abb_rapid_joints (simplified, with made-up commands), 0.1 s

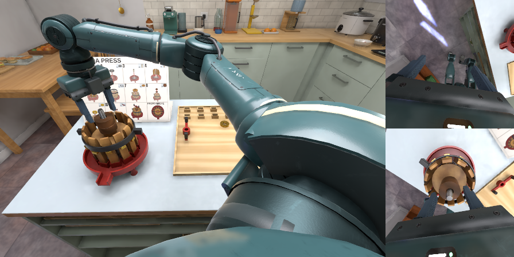R joints 96 32 -85 74 93 -100 38, 551 -194 225, -1 0 -100, 8 -100 0, 63. L joints 133 48 -109 102 -59 98 -128, 413 225 341, 0 0 -100, 0 -100 0, 110. Torso joints 373. Base. Head -50 41. Camera 84 -64 509, 49 -58 -66, -76 -65 0
T_ROB_R: MoveAbsJ [96.5,32.3,-84.8,74.3,93.0,-100.3,37.7], v10, fine, tool0;
T_ROB_R: g_MoveTo 63.3;
T_ROB_L: MoveAbsJ [133.4,47.8,-108.8,102.0,-59.5,98.4,-128.3], v10, fine, tool0;
T_ROB_L: g_MoveTo 110.0;
Set_torso [372.7];
Set_base [0.0,0.0,0.0];
Set_head [-49.8,41.1];

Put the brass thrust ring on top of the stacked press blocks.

T_ROB_R: MoveAbsJ [98.8,32.2,-83.4,73.1,94.0,-103.4,36.5], v200, fine, tool0;
Set_base [-0.1,-0.1,0.0];
Set_head [-49.7,41.1];
